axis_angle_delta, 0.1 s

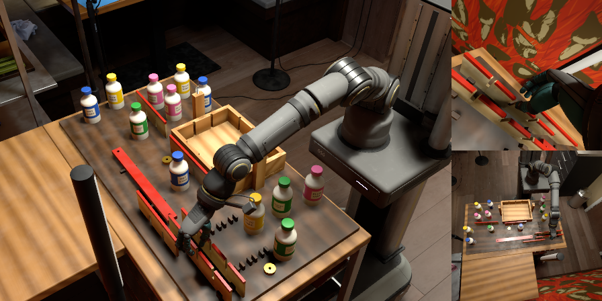R 676 61 95, 0 0 -100, 100 0 0, 17, tips 13 24 105, 20 54 106, 5 54 105. Base. Camera 996 613 977, -43 -59 -68, -81 58 0

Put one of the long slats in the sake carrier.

position: -0.3 0.1 -2.4; rotation: 0.82 -0.55 0.14 0.1; gripper: 0.6; thumb: 0.0 0.6 0.0; index: 0.0 -0.6 0.0; middle: 0.0 -0.6 0.0
base: 0.0 0.0 0.0
